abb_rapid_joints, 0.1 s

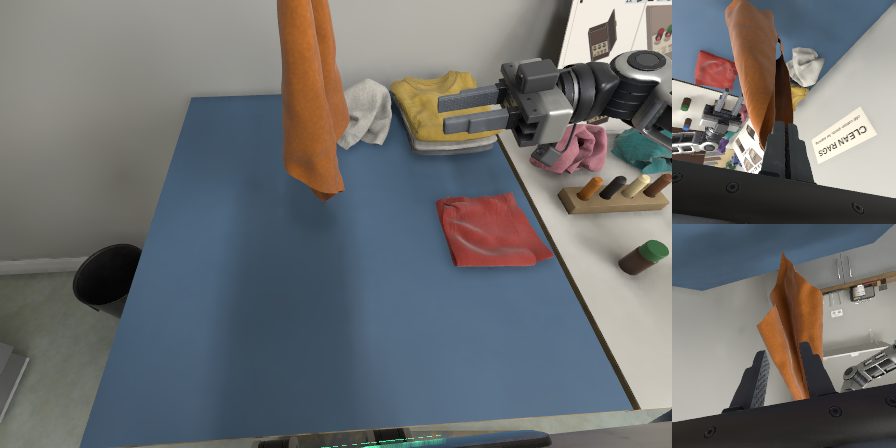R joints 44 62 -50 90 148 -63 -86, 462 -187 276, 10 97 -20, -99 10 0, 34. L joints 127 27 -91 90 112 -75 -8, 471 14 510, 37 -38 -85, 91 31 26, 2. Torso joints 444. Base. Head -5 55. Camera 112 -6 546, 57 -5 -82, -9 -100 0
T_ROB_R: MoveAbsJ [44.1,61.6,-49.7,90.1,147.7,-63.0,-86.0], vmax, fine, tool0;
T_ROB_R: g_MoveTo 34.0;
T_ROB_L: MoveAbsJ [127.0,27.0,-91.5,89.5,112.3,-74.7,-8.2], vmax, fine, tool0;
T_ROB_L: g_MoveTo 1.9;
Set_torso [443.6];
Set_base [0.0,0.0,0.0];
Set_head [-5.0,54.9];

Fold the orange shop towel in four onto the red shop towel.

T_ROB_R: MoveAbsJ [43.5,60.8,-48.6,89.2,147.4,-64.6,-86.3], vmax, fine, tool0;
T_ROB_L: MoveAbsJ [127.2,27.1,-91.6,89.7,112.4,-74.7,-14.0], vmax, fine, tool0;
T_ROB_L: g_MoveTo 0.0;
Set_base [-0.2,0.0,0.0];
